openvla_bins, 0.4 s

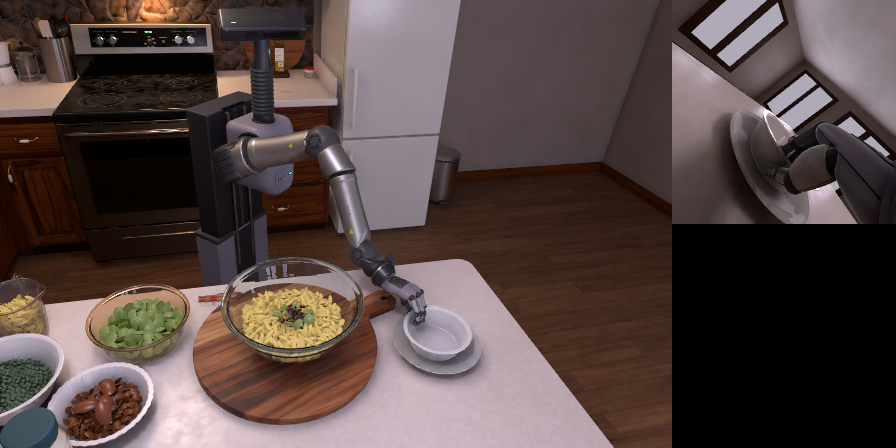R 195 222 1150, 32 93 17, 66 -9 -75, 2, tips 13 29 103, 18 45 106, 1 43 105, -11 45 101. Camera 827, 4 -85 -53

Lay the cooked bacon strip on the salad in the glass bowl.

128 128 128 128 128 128 82 128 122 129 128 138 127 129 138 128 128 136 129
